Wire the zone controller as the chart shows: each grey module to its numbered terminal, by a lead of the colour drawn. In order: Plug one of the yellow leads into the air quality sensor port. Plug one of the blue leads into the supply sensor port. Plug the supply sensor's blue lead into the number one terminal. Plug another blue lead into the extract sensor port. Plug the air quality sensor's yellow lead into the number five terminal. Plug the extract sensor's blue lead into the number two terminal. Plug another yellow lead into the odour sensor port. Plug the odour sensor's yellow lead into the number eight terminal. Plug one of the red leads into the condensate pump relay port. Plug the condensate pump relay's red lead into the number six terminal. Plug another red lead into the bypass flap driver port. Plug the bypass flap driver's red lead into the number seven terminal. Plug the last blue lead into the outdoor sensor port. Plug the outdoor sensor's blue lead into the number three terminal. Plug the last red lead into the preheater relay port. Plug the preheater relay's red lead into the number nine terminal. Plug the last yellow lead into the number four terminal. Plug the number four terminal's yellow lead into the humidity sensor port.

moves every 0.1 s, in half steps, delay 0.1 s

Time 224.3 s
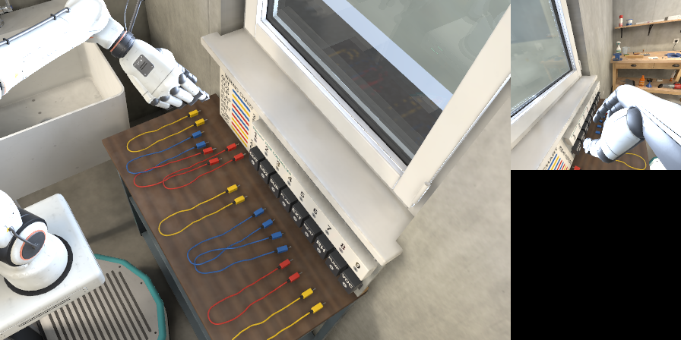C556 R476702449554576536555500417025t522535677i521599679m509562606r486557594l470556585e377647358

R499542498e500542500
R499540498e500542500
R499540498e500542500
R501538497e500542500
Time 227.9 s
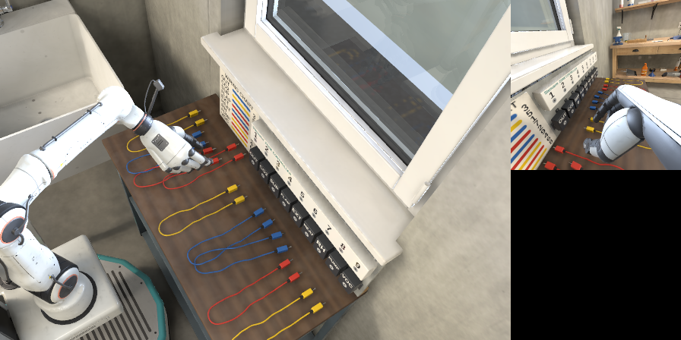C556 R481767442554577535555500417025t522534677i521599678m509562606r486557594l470556585e376713355

R541536450
R531562469498502501500
R524580485
R521590492496500501500
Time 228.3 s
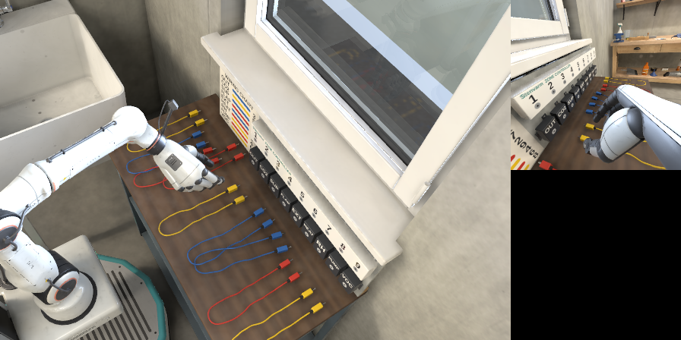C556 R488779435552578535555500417025t522535677i521599678m509562606r486557594l470556585e375713355

R519586495
R511554496
R503520497
R499500496501502502500
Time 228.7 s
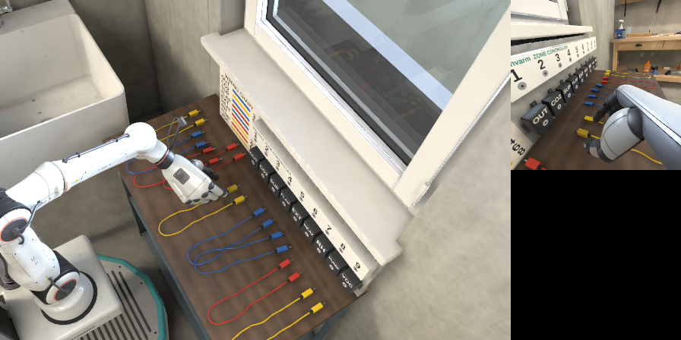C556 R491792434552578534555500417025t522535677i521599678m509562606r486557594l470556585e378712359

hold
R500500500500500500500
R500500500
hold
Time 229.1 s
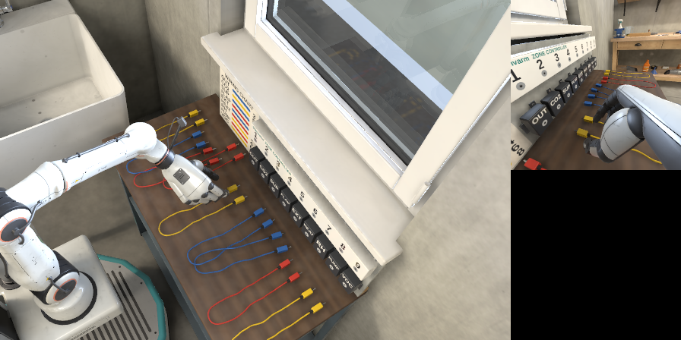C556 R490792434552578534555500417025t522535677i521599678m509562606r486557594l470556585e378712359

hold
R514516503500502500500t500504499i500496499m500500499
R527532509500506500500t500508498i501491498m500500497r500500497l500500498
R530538510500506500500t500501500i500499500m500501500r499500500l500499500
R526534507500506500500t500504499i500496499m500500499r500500499l500500499
